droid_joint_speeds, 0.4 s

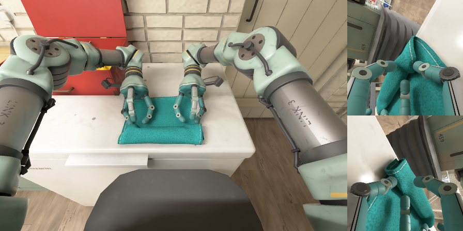R joints 103 -2 -146 51 -72 161 17, 416 -54 40, -92 8 -38, -16 82 55, 34, tips 0 -24 147, 22 13 147, -22 12 146. L joints 100 14 -128 61 -82 155 33, 410 118 39, -92 -13 -38, 11 83 -55, 34, tips 0 25 147, 22 -13 147, -22 -13 147. Torso joints 217. Base. Head 0 48. Camera 106 0 400, 66 0 -75, 0 -100 0

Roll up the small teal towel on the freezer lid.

[0.07, 0.19, 0.50, 0.11, 0.04, -0.59, 0.75, 0.72, 0.000, -0.006, 0.001, 0.007, 0.004, 0.000, -0.005, 0.003, 0.000, 0.11, 0.12, 0.23, 0.12, 0.10, -0.46, 0.47, 0.72, 0.000, 0.010, -0.002, 0.003, -0.002, 0.000, -0.005, -0.002, 0.000, -0.001, 0.000, 0.000, 0.000, 0.00, 0.00]
